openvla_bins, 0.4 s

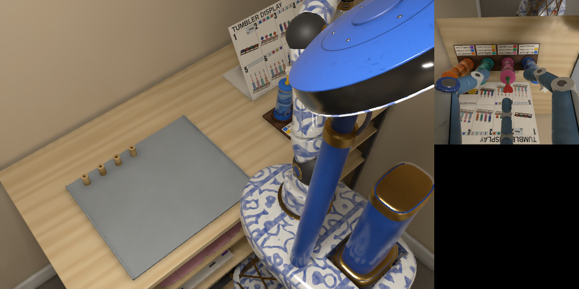R 374 -320 1387, 2 61 79, -99 13 -8, 62, tips 0 -39 146, 34 19 146, -33 19 147. Base. Camera 2084, -2 -62 -79

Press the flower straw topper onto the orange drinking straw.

done
